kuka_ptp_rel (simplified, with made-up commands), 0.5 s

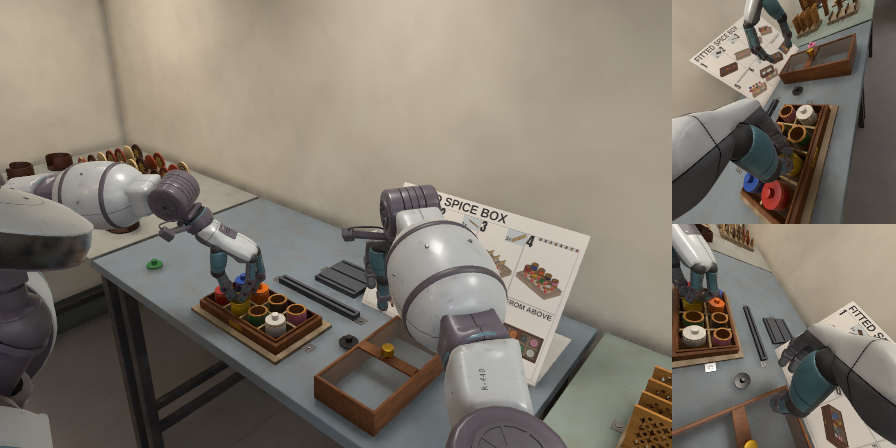R joints 129 26 -79 95 88 -64 6, 773 110 944, 0 0 -100, 45 89 1, 52, tips 21 22 154, 34 94 155, 9 94 155. L joints -16 88 60 135 82 -60 19, 566 345 876, 0 1 -100, -89 46 0, 4, tips 22 -44 153, 30 -65 154, 6 -71 154. Torso joints 253. Base. Camera 238 -608 1511, 47 77 -43, 86 -51 1

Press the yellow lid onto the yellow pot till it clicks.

R: PTP_REL {A1 -0.03, A2 -0.02, A3 -0.01, A4 -0.05, A5 0.00, A6 0.01, A7 -0.03}
R: GRIP(52.5)
L: PTP_REL {A1 0.00, A2 0.02, A3 -0.01, A4 -0.09, A5 0.05, A6 0.02, A7 -0.08}
L: GRIP(26.4)
L: SET_thumb({thumb_x -0.2, thumb_y 10.1, thumb_z 0.2})
L: SET_index({index_x 0.1, index_y -18.5, index_z -0.1})
L: SET_middle({middle_x -0.2, middle_y -12.4, middle_z 0.1})
